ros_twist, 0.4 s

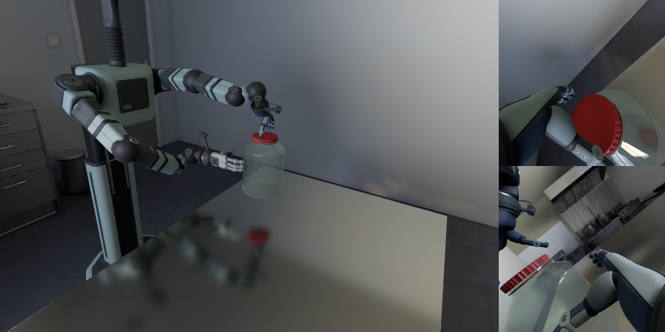R 565 131 966, 58 82 0, 82 -58 0, 81, tips 13 -31 89, 18 110 89, 3 110 91, -11 111 88. L 627 216 1052, 0 0 -100, 18 -98 0, 81, tips 13 27 93, 17 -106 94, 3 -106 95, -11 -107 91. Camera 1171 -785 1410, -48 78 -40, 84 54 3

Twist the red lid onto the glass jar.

right_twist: {linear: {x: 0.000, y: 0.000, z: 0.000}, angular: {x: 0.00, y: 0.00, z: 0.00}}
right_gripper: {position: 0.081}
right_thumb: {thumb_x: 0.000, thumb_y: 0.000, thumb_z: 0.000}
right_index: {index_x: 0.000, index_y: 0.000, index_z: 0.000}
right_middle: {middle_x: 0.000, middle_y: 0.000, middle_z: 0.000}
right_ring: {ring_x: 0.000, ring_y: 0.000, ring_z: 0.000}
left_twist: {linear: {x: -0.004, y: 0.001, z: 0.000}, angular: {x: 0.00, y: 0.00, z: 0.00}}
left_gripper: {position: 0.081}
left_thumb: {thumb_x: 0.000, thumb_y: 0.000, thumb_z: 0.000}
left_index: {index_x: 0.000, index_y: 0.000, index_z: 0.000}
left_middle: {middle_x: 0.000, middle_y: 0.000, middle_z: 0.000}
left_ring: {ring_x: 0.000, ring_y: 0.000, ring_z: 0.000}
